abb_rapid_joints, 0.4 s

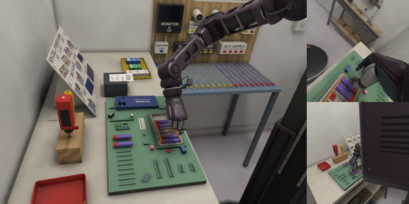R joints -19 61 -8 100 95 -54 -73, 305 -305 93, -2 1 -100, 38 93 0, 13, tips 13 21 105, 13 57 105, 5 36 62, -8 34 55, -18 33 49. Torso joints 870. Base. Camera 778 101 603, -55 -63 -55, -78 62 7
MoveAbsJ [-19.4,61.3,-7.5,100.1,94.6,-53.7,-73.0], vmax, fine, tool0;
g_MoveTo 12.9;
Set_thumb [12.8,21.3,104.5];
Set_index [12.7,57.2,105.0];
Set_middle [5.5,36.3,62.1];
Set_ring [-8.4,34.3,55.0];
Set_little [-18.3,33.1,49.5];
Set_torso [869.7];
Set_base [0.0,0.0,0.0];

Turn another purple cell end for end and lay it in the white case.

MoveAbsJ [-26.7,60.6,-2.0,104.7,79.1,-38.0,-38.9], vmax, fine, tool0;
g_MoveTo 14.4;
Set_thumb [12.8,20.1,104.5];
Set_index [12.6,58.4,105.0];
Set_middle [5.4,35.7,61.8];
Set_little [-18.1,33.1,49.6];
Set_base [0.0,-0.1,0.0];
